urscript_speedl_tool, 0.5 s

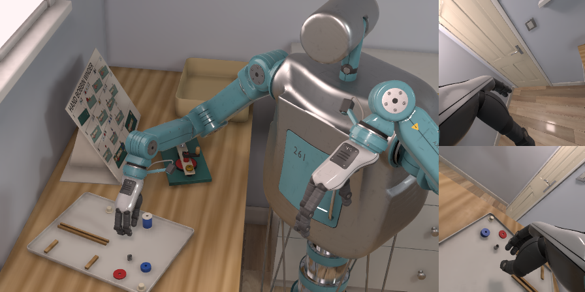R -184 1107 1270, 1 100 0, -39 0 -92, 22, tips 15 28 124, 23 64 125, 6 65 125. L 215 684 839, 0 100 0, 76 0 65, 96, tips 15 12 123, 21 -106 124, 4 -106 125. Base. Camera 1188, 3 55 83, 100 -5 0

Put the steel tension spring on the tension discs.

speedl(in_tool([0.012, 0.063, 0.061, 0.00, -0.02, -0.02]), a=5) # right
rq_move(200) # right
set_thumb([0.000, 0.002, 0.002]) # right
set_index([0.002, 0.002, 0.002]) # right
set_middle([0.002, -0.001, 0.000]) # right
speedl(in_tool([0.000, 0.000, 0.000, 0.00, 0.00, 0.00]), a=5) # left
rq_move(0) # left
set_thumb([0.000, 0.000, 0.000]) # left
set_index([0.000, 0.000, 0.000]) # left
set_middle([0.000, 0.000, 0.000]) # left
set_base([0.000, 0.000, 0.000])
